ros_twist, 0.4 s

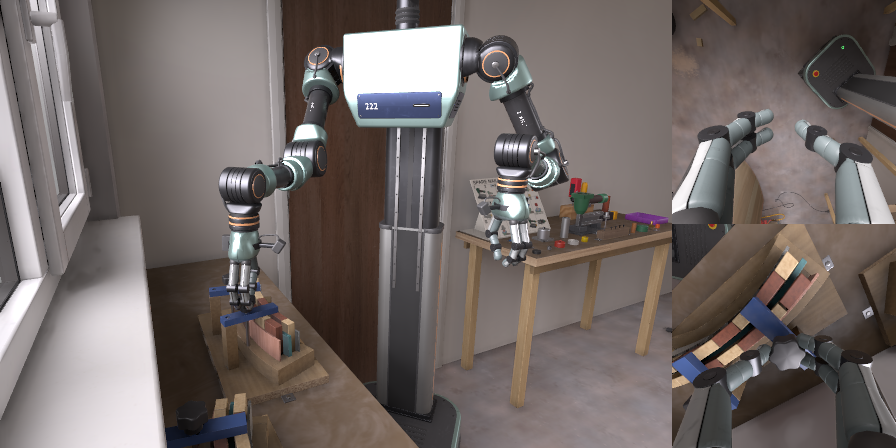R 598 -186 960, 3 -1 -100, 96 26 2, 27, tips 0 -22 144, 12 21 146, -12 23 147. L 305 299 1017, 0 -1 -100, -75 -66 1, 23, tips 0 21 145, 12 -19 146, -12 -19 146. Base. Camera 1266 289 1320, -90 -37 -25, -38 93 -1

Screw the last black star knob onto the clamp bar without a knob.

right_twist: {linear: {x: 0.003, y: 0.005, z: 0.001}, angular: {x: 0.00, y: 0.00, z: -1.96}}
right_gripper: {position: 0.012}
right_thumb: {thumb_x: 0.000, thumb_y: 0.000, thumb_z: 0.000}
right_index: {index_x: 0.000, index_y: 0.000, index_z: 0.000}
right_middle: {middle_x: 0.000, middle_y: 0.000, middle_z: 0.000}
left_twist: {linear: {x: 0.000, y: 0.000, z: 0.000}, angular: {x: 0.00, y: 0.00, z: 0.00}}
left_gripper: {position: 0.024}
left_thumb: {thumb_x: 0.000, thumb_y: 0.000, thumb_z: 0.000}
left_index: {index_x: 0.000, index_y: 0.000, index_z: 0.000}
left_middle: {middle_x: 0.000, middle_y: 0.000, middle_z: 0.000}
cmd_vel: {linear: {x: 0.000, y: 0.000}, angular: {z: 0.000}}
